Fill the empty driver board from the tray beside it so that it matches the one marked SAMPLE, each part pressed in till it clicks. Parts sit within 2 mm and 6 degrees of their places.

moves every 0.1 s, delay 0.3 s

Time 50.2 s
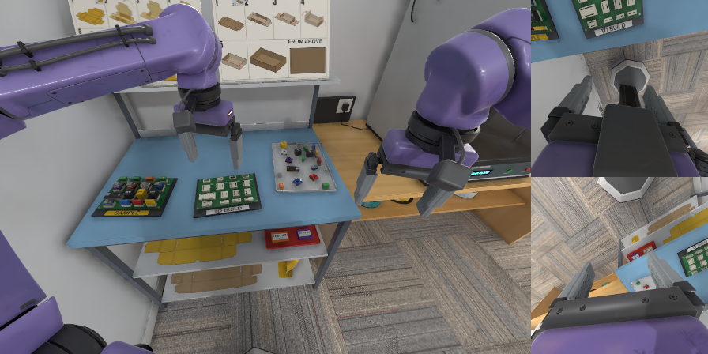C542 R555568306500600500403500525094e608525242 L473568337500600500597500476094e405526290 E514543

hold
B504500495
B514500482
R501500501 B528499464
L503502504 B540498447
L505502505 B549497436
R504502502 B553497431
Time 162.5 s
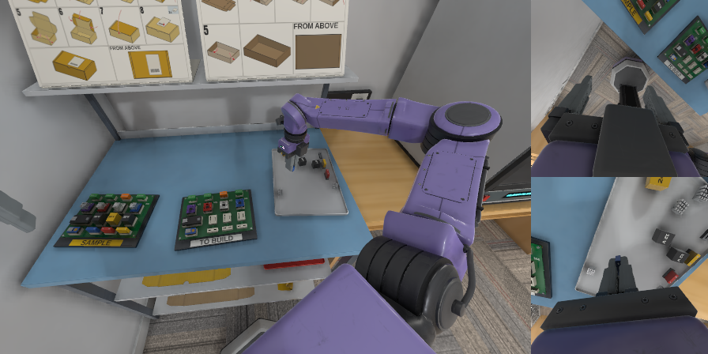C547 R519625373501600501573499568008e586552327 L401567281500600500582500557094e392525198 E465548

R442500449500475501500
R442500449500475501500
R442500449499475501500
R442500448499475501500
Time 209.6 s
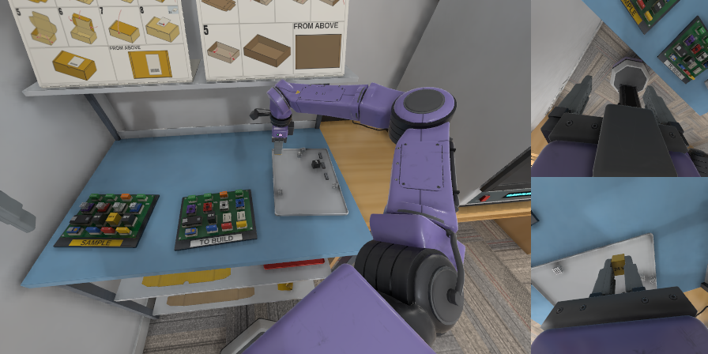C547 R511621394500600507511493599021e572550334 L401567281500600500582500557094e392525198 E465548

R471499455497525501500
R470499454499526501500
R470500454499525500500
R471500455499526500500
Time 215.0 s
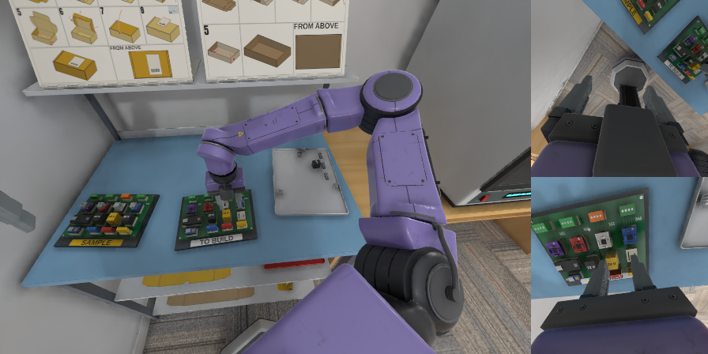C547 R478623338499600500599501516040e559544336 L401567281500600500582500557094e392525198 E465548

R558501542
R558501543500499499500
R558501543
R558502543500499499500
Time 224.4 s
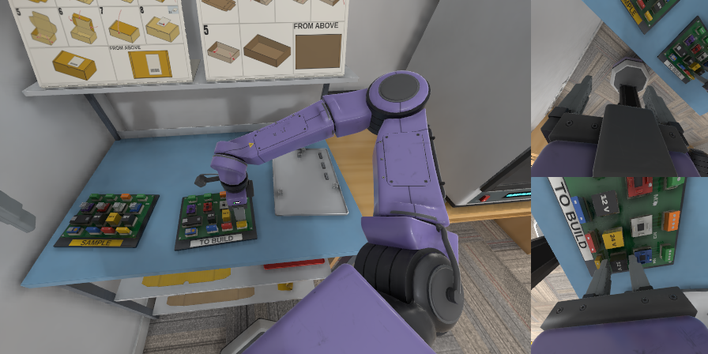C547 R482628335501600500485500599034e560543335 L401567281500600500582500557094e392525198 E465548

R546500535500504500500
R547502536500504500500
R548503536500504499500
R545506534500504499500
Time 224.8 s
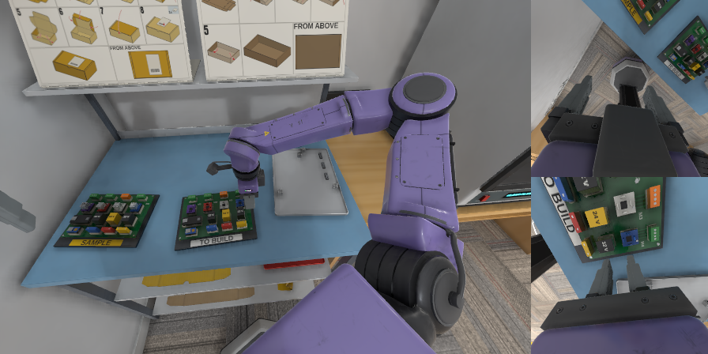C547 R492626342500600500489500599028e573546332 L401567281500600500582500557094e392525198 E465548

R541509531500504499500
R531512524500503499500
R520512515501504499500
R510510508
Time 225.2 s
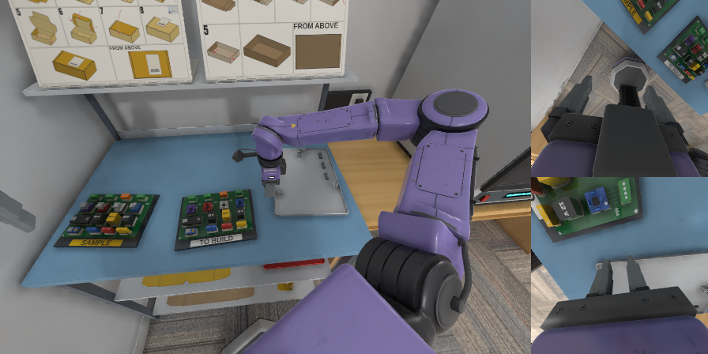C547 R507627353500600500493500600028e585551328 L401567281500600500582500557094e392525198 E465548

R504506503
R502503501500501500500
hold
hold
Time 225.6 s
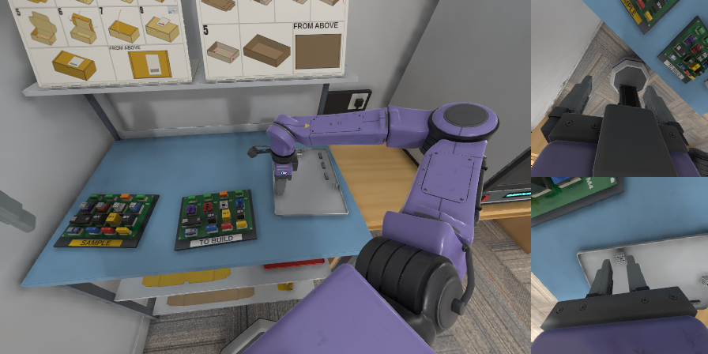C547 R513630358500600500497500600028e588554327 L401567281500600500582500557094e392525198 E465548

R500500500
hold
hold
R500506500
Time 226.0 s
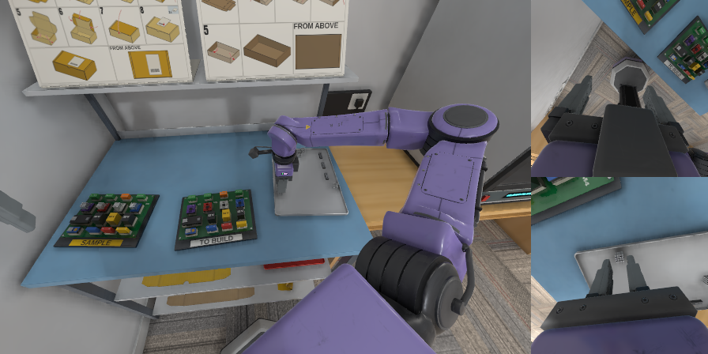C547 R514631358500600500497500600028e588554327 L401567281500600500582500557094e392525198 E465548

R500512500
R500518500
R500518500
R500515500
R500510500
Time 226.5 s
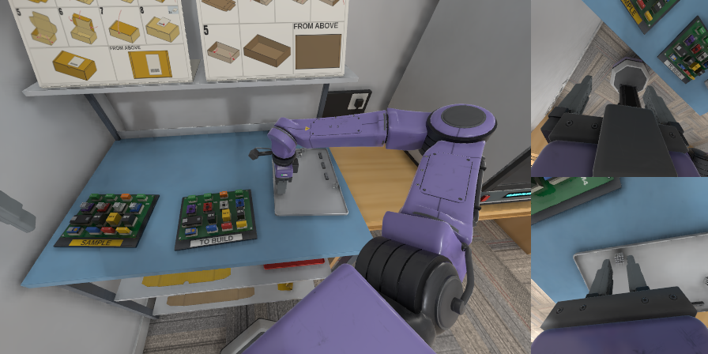C547 R513634358500600500497500600028e588555328 L401566281500600500582500557094e392525198 E465548

R500506500
hold
hold
R500500500501500500472
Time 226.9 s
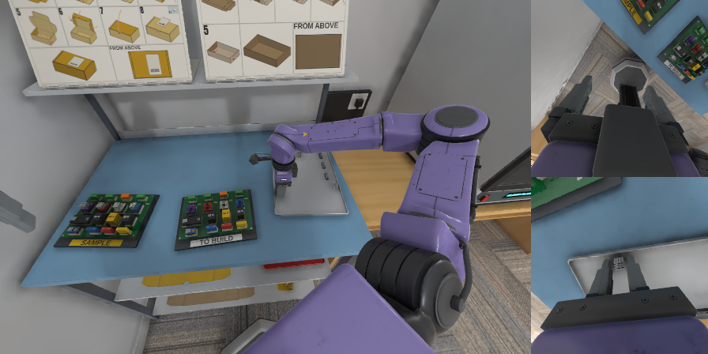C547 R513638358500600500497500600028e587556328 L401567281500600500582500557094e392525198 E465548

hold
hold
hold
R500499500
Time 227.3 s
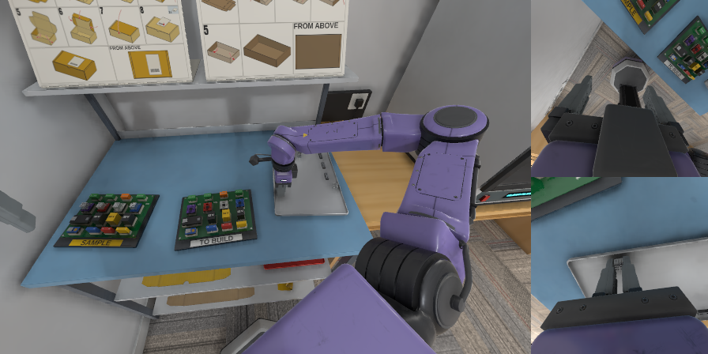C547 R513638358500600500497500600015e587556328 L401567281500600500582500557094e392525198 E465548

R500493500
R498485499
R492474498500499500500
R483466495499498500500
R467466491500497500500
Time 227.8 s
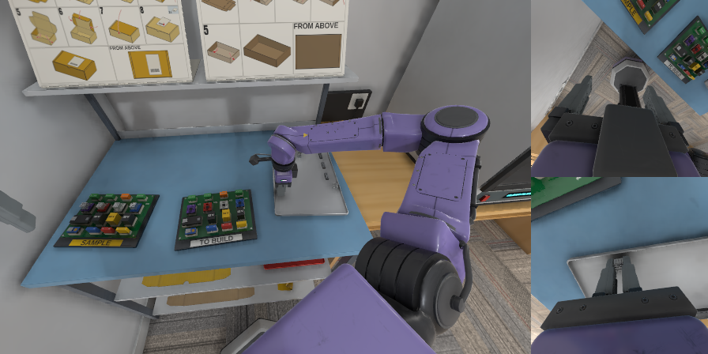C547 R513636358500600501497499600015e587555328 L401567281500600500582500557094e392525198 E465548

R452472487500497500500
R440483483500497500500
R434492481
R432498480499497501500
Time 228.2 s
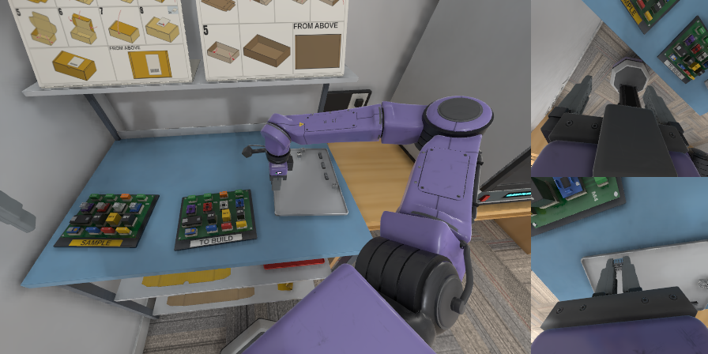C547 R505626356500600501495499600015e581549330 L401566281500600500582500557094e392525198 E465548

R431500480
R431500480500497501500
R431500480500497501500
R431500480500497501500
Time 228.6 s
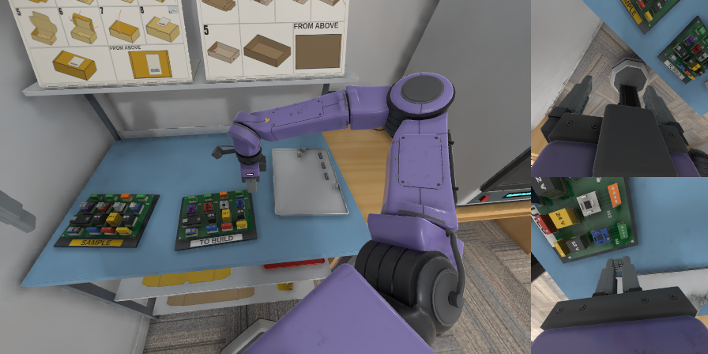C547 R484624351501600500492500600015e562543335 L401567281500600500582500557094e392525198 E465548

R431501480500497501500
R432502481
R435504482500497501500
R445509485
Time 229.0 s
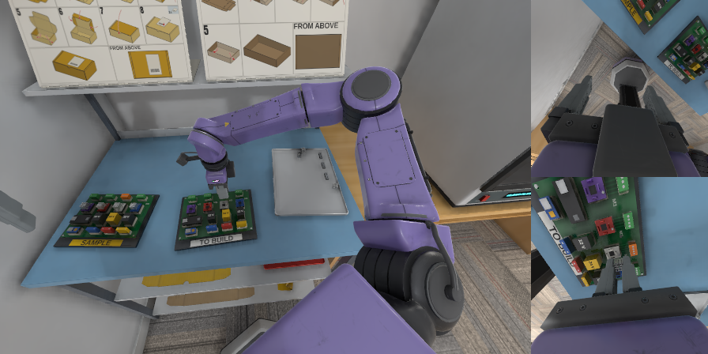C547 R462624345501600500489500599015e541543336 L401567281500600500582500557094e392525198 E465548

R458513488500497501500
R475513493
R488510497
R497506500
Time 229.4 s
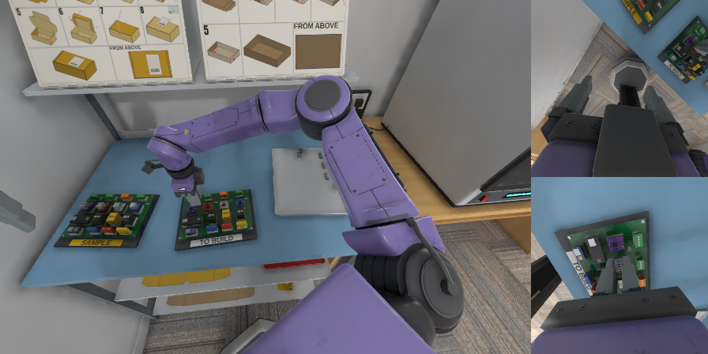C547 R444626339501600500486500599015e523546333 L401567281500600500582500557094e392525198 E465548

hold
hold
hold
hold
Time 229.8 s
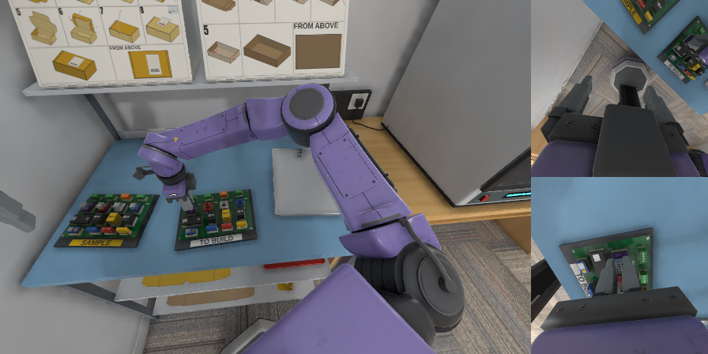C547 R441629339500600500485500599015e520548333 L401567281500600500582500557094e392525198 E465548

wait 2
R500501500
R500503500
R500505500
R500507500
R500511500
R500514500
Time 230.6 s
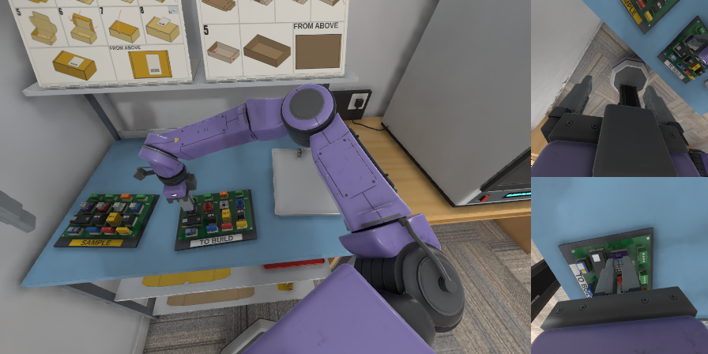C547 R441629339500600500485500599015e520549333 L401567281500600500582500557094e392525198 E465548

R500514500
R500510500
R500505501
R500499501
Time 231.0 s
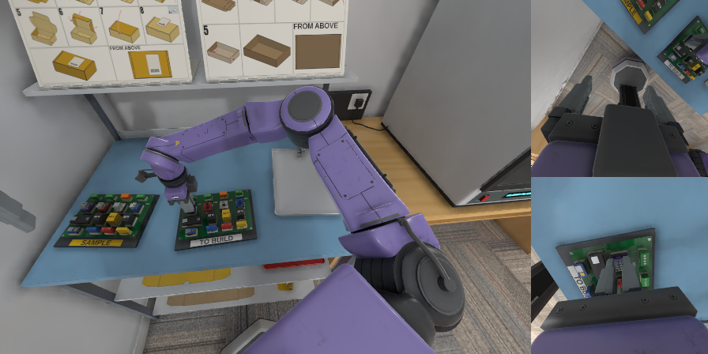C547 R441632339500600500485500599015e519550333 L400566281500600500582500557094e391525199 E465548

R500498501
hold
hold
hold
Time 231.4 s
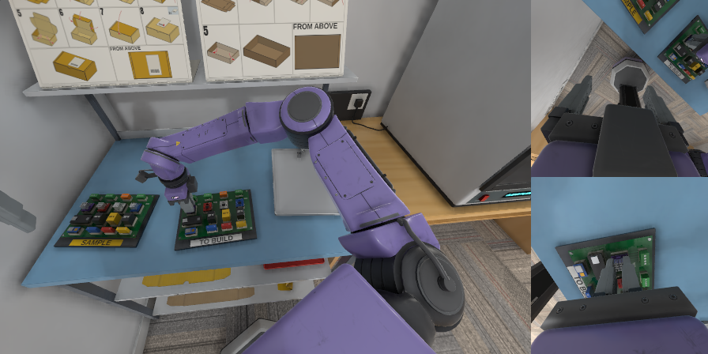C547 R441631339500600500485500599015e520549333 L401567281500600500582500557094e392525198 E465548

hold
R499497500500501500510
R499497500501501500509
hold
R500500500500500500500
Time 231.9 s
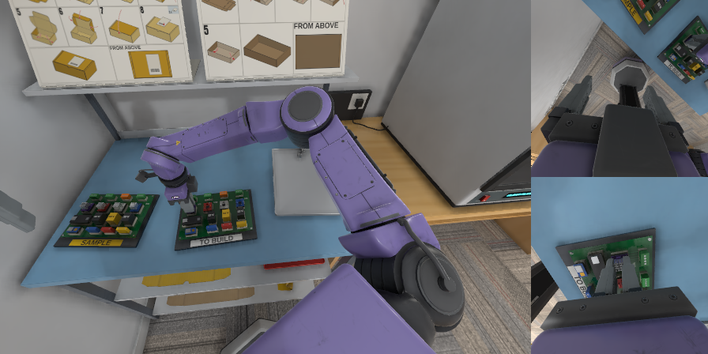C547 R441631339501600500485500599016e520549333 L401566281500600500582500557094e392525198 E465548

R501500500
R502495501
R506489501500501500504
R519486504500503500500
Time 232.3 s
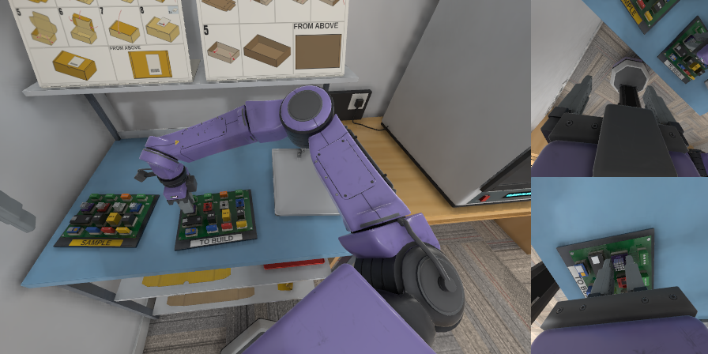C547 R441631339500600500486500599024e520549333 L401567281500600500582500557094e392525198 E465548

R534488507500505500500
R552492512500506500500
R564496515500506500500
R572498516500506500500
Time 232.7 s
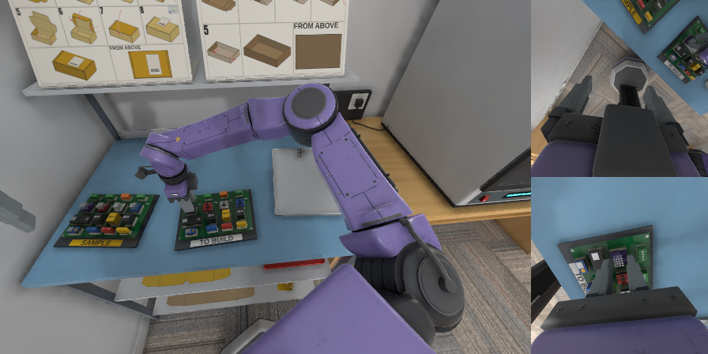C547 R444628339500600500487500599028e525547334 L401567281500600500582500557094e392525198 E465548

R575500516500506500500
R575500516500506500500
R576500516500505499500
R576500516499505499500
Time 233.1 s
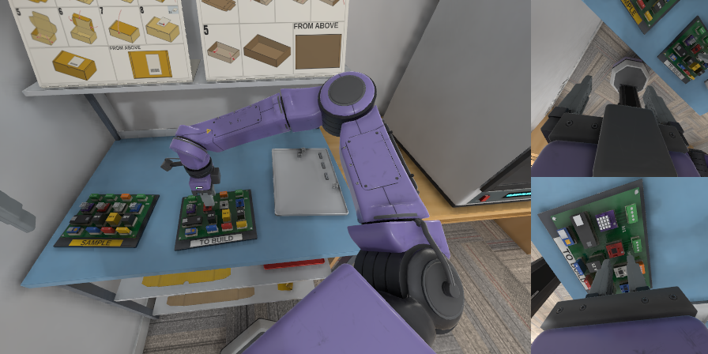C547 R463626344500600501494499600028e546544336 L401567281500600500582500557094e392525198 E465548

R576500516499505499500
R576501516499506499500
R575501516500506499500
R575501516500506499500
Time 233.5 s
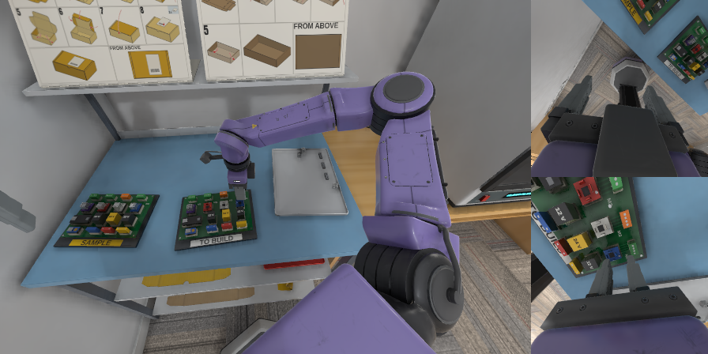C547 R487626349499600501500499600028e569546334 L401567281500600500582500557094e392525198 E465548

R575500516500506499500
R575501516500505499500
R574501516500505498500e548587463
R573502515499505498500e535589460
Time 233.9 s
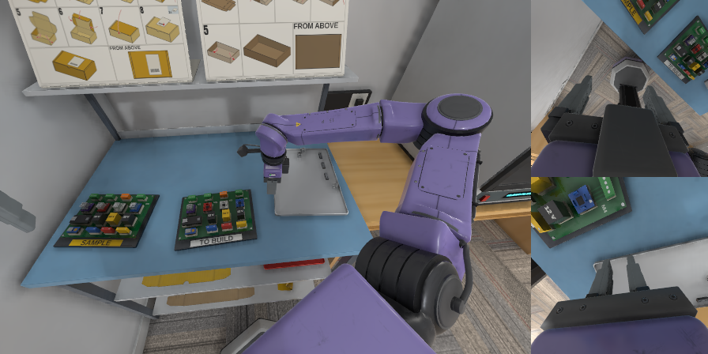C547 R511626354499600501507499600028e592556325 L401567281500600500582500557094e392525198 E465548

R575503515499506498500e524570459
R576503515499507498500e519550459
R574504514499507498500
R565507513500507498500
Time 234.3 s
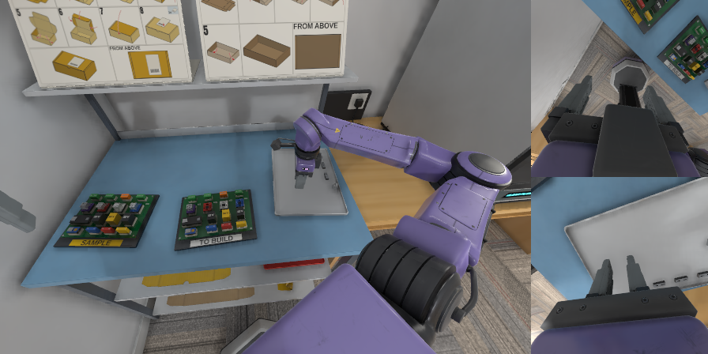C547 R534626360498600501511499599028e605584312 L400567281500600500582500557094e392525198 E465548

R553510511500507498500
R535512507500506498500
R521511504500506498500
R510508502
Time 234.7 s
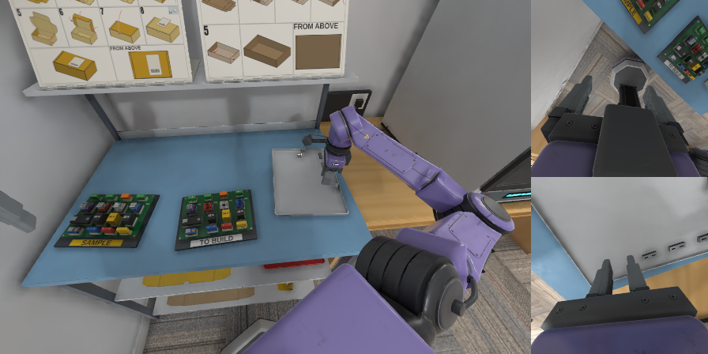C547 R556627364498600500519500598028e610593301 L401567281500600500582500557094e392525198 E465548

hold
R501502500
hold
hold
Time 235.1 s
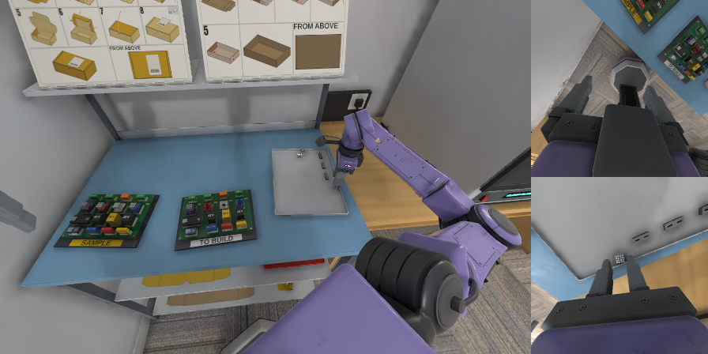C547 R563631365500600501525500597028e611595298 L401567281500600500582500557094e392525198 E465548

hold
hold
R500506500499500500500
R500512500
R500517500499500501500
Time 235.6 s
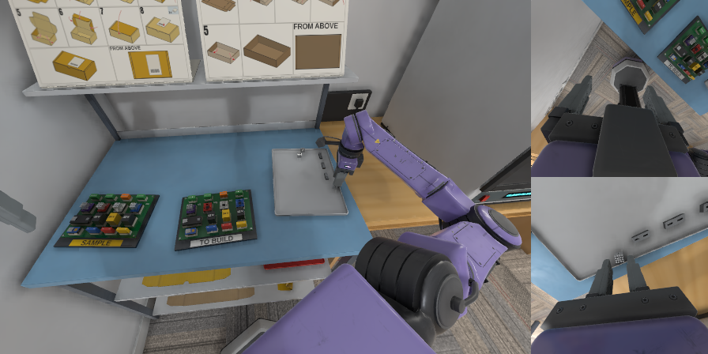C547 R563631365500600501525499597028e611595298 L401567281500600500582500557094e392525198 E465548

R500518500
R500515499
R500511500
hold
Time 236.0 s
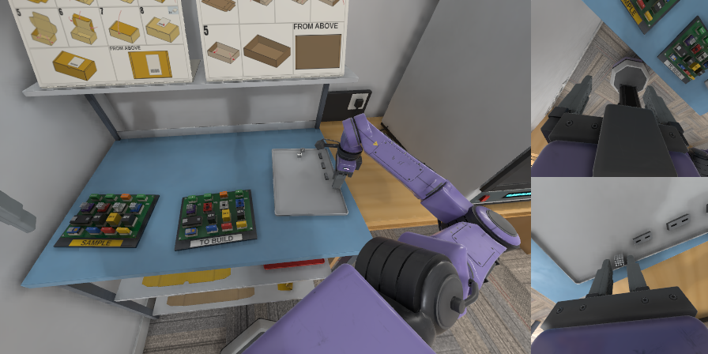C547 R563635365500600499525501597028e610596298 L401567281500600500582500557094e392525198 E465548

hold
hold
R500500500500500500472
hold
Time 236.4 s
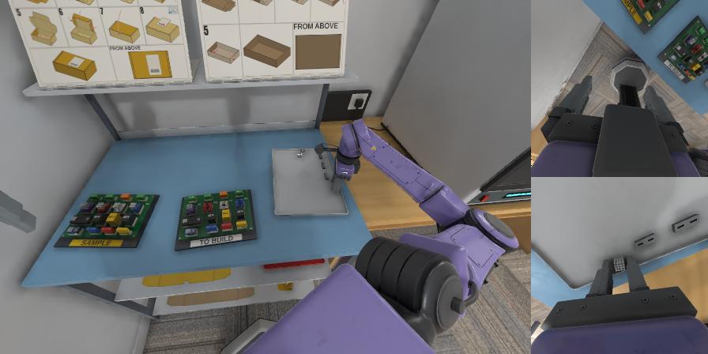C547 R563638365499600499525501597028e610597297 L401567281500600500582500557094e392525198 E465548

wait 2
R500499500
R500494500500499500500
R498486499500498500500
R492474498500496500500
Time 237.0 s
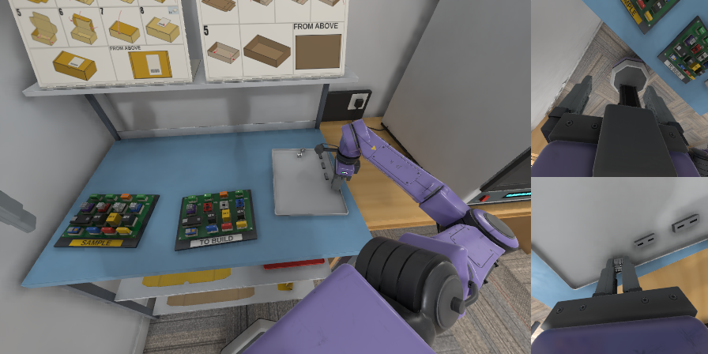C547 R563638365499600499525501597015e610597297 L401567281500600500582500557094e392525198 E465548

R483466495500495500500
R466466492500494500500
R449472488500494500500
R437483486500494500500
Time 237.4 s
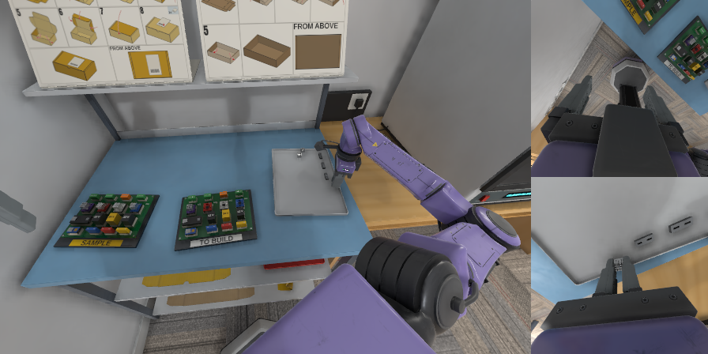C547 R561632365499600500522500598015e610594299 L401567281500600500582500557094e392525198 E465548

R431491484500494500500
R430497484500494500500
R429499483500494501500
R430499483500494501500e466426538
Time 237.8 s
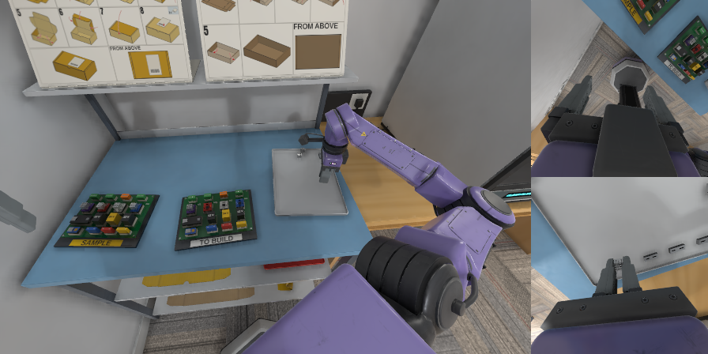C547 R544625361501600500515500599015e607586309 L401567281500600500582500557094e392525198 E465548

R429500482500494502500e457428535
R428500482500494502500e446440534
R426501482499494502500
R426501482499494502500
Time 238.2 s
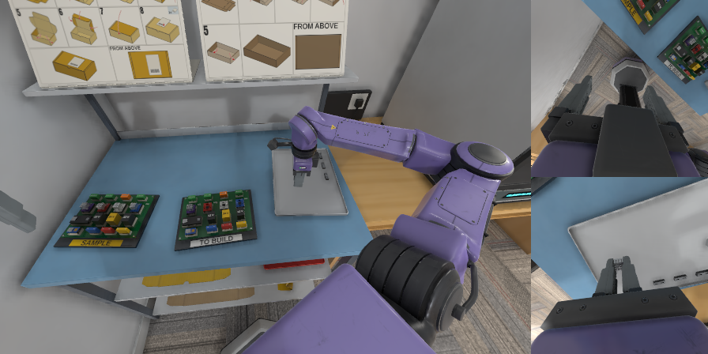C547 R522624356502600500508500600015e597563322 L401567281500600500582500557094e392525198 E465548

R426501482499494502500
R427501482500493502500
R427500482500493502500
R427500482500493502500
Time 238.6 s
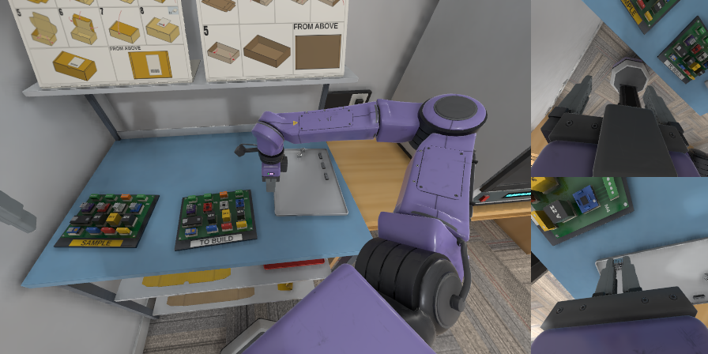C547 R499624351502600500502500600015e577549332 L401567281500600500582500557094e392525198 E465548

R427500482500494502500
R428502483500494502500
R431504484500494502500
R443509486500494501500
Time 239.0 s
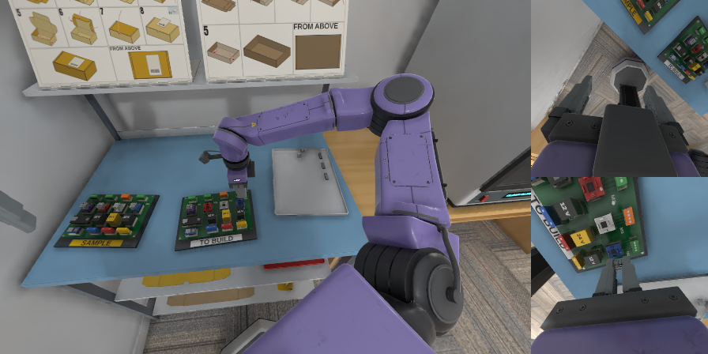C547 R476624346501600500494500600015e555545336 L401567281500600500582500557094e392525198 E465548

R457512490500494501500
R474512494
R487510498
R495506500500499501500
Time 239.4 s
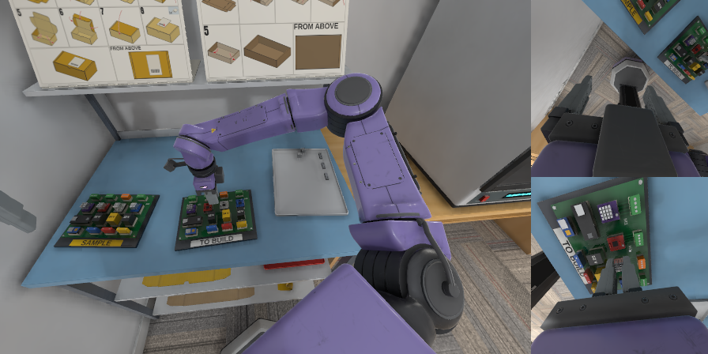C547 R457627341501600500487500599015e537546337 L401567281500600500582500557094e392525198 E465548

hold
R500501500
hold
hold
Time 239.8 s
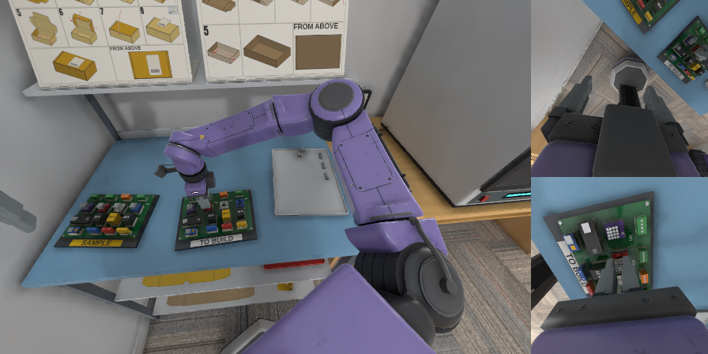C547 R454629341500600500485500599015e533548337 L401567281500600500582500557094e392525198 E465548

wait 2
R500501500
R500502500
R500504500
R500506500
R500511500
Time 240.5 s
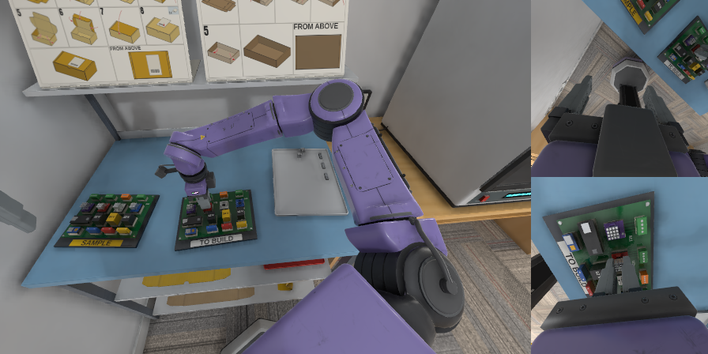C547 R454629341500600500485500599015e533548337 L401567281500600500582500557094e392525198 E465548

R500515500
R500513500
R501511500
R501505500
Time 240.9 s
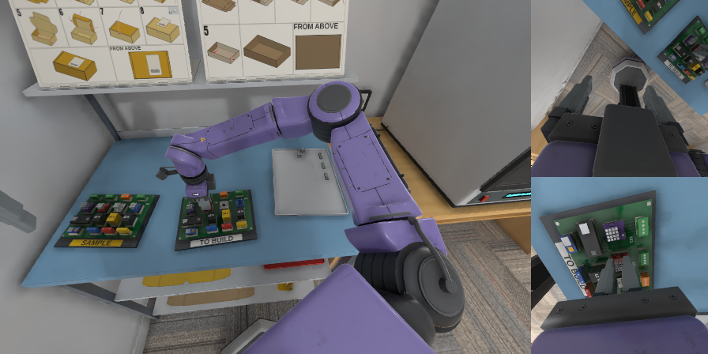C547 R454631341500600500485500599015e533549337 L401567281500600500582500557094e392525198 E465548

R501499500
R501498500
hold
hold
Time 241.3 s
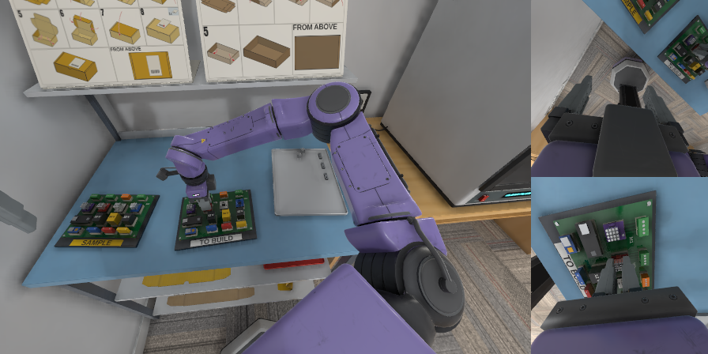C547 R454632341500600500485500599015e533549337 L401567281500600500582500557094e392525199 E465548

hold
hold
R500498500500500500510
R500498500500500500509
hold
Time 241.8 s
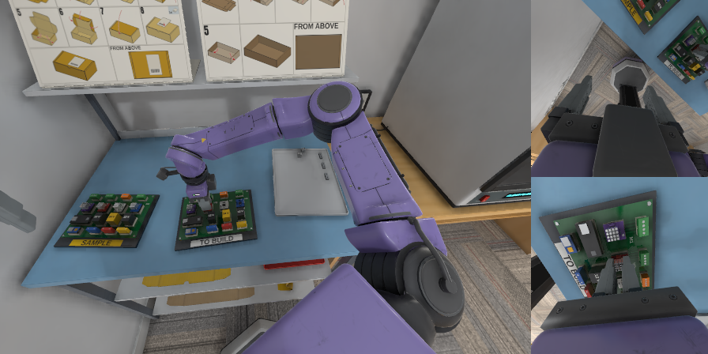C547 R454631340500600500485500599015e533549337 L401567281500600500582500557094e392525198 E465548

hold
R500499500
R500493500
R502487501500501500500
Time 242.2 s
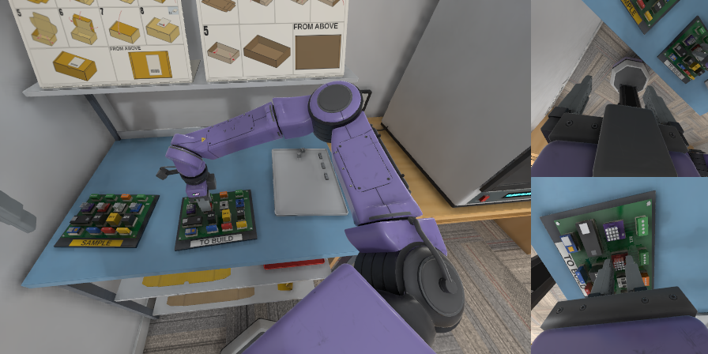C547 R454631341500600500485500599024e533549337 L401567281500600500582500557094e392525198 E465548

R513486509501508500503
R525489520500516500500
R537494531500523500500
R544497537500525500500
R548499539500526500500
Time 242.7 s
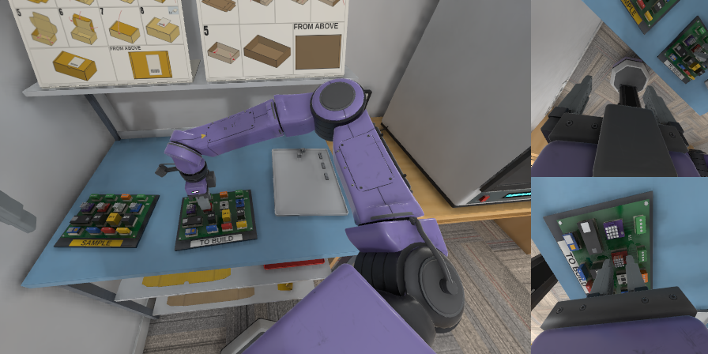C547 R456628342500600500489500599027e537547337 L401567281500600500582500557094e392525198 E465548

R549500540500526499500
R549500539500526499500
R549500540500526499500
R549500540500526500500
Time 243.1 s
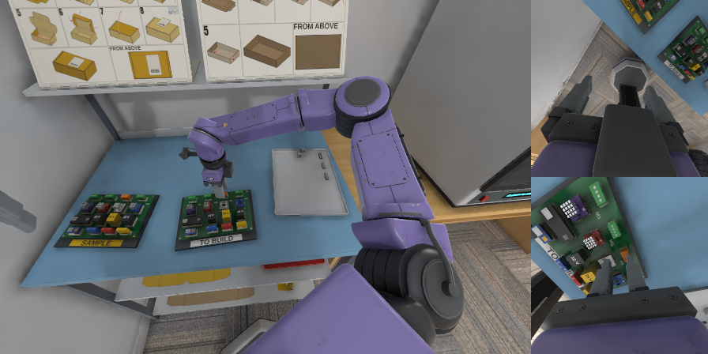C547 R471626355499600500520500598027e550547338 L401567281500600500582500557094e392525198 E465548

R549500540500526500500
R550500540500526500500
R549500540500526499500
R549500540500526499500
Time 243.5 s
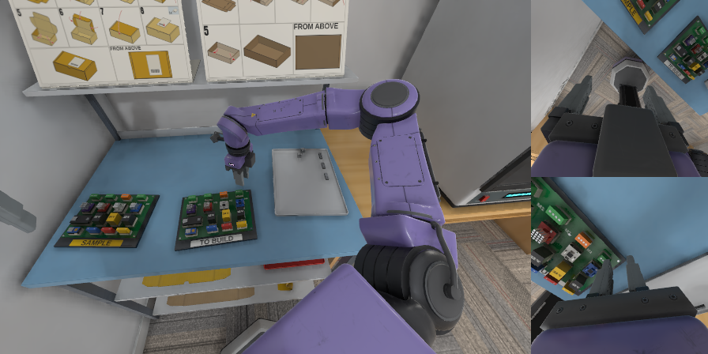C547 R485626366499600500544500590027e562549337 L401567281500600500582500557094e392525198 E465548

R549500540500526499500
R549500540500526499500
R548500539501526500500
R541500534503522500500
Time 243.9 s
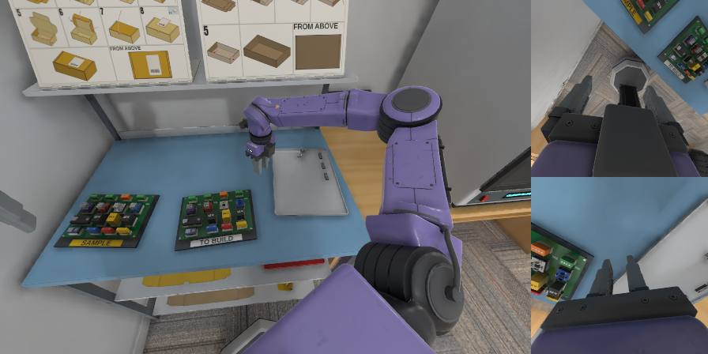C547 R501626379500600500568500573027e571552335 L401567281500600500582500557094e392525198 E465548

R534500528504518501500
R528500523506515500500
R525500521507514501500
R524500520508513501500
